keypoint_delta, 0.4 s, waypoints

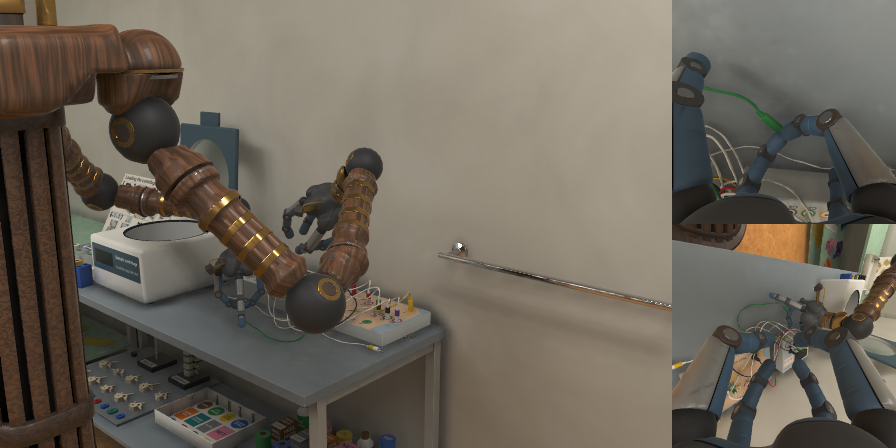R -87 460 1713, -52 71 48, 12 -49 86, 45, tips 0 -33 179, 32 0 179, 0 32 179, -32 0 179. L -279 722 1938, 1 100 0, -99 1 -14, 0, tips 0 8 163, 126 0 171, 0 -8 164, -126 0 172. Base. Camera 755, 0 24 97, 100 1 0

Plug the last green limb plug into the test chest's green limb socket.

R465477565499502497501497504t500501500i500500500m500500500r500500500 L506432501531493450529491458t500481482i490500505m500527473r507500504 B500500500
